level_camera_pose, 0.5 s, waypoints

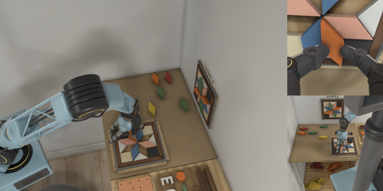R -116 1312 874, -3 99 14, -98 0 -20, 17, tips 0 -22 176, 30 111 168, 0 18 178, -30 102 172. Base. Camera 1376, -3 76 65, 100 4 0
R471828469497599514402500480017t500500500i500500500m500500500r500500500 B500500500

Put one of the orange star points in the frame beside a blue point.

R471830469497599513402500480001t500504499i500502499m500494498
